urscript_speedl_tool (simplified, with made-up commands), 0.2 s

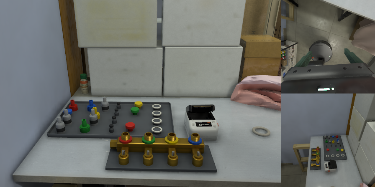R 596 167 256, 0 100 0, 95 0 32, 110. Base. Camera 1228, 0 39 92, 100 1 0

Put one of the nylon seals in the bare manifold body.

speedl(in_tool([-0.003, 0.001, 0.001, 0.00, 0.00, 0.00]), a=5)
rq_move(0)
set_base([0.086, 0.025, 0.00])
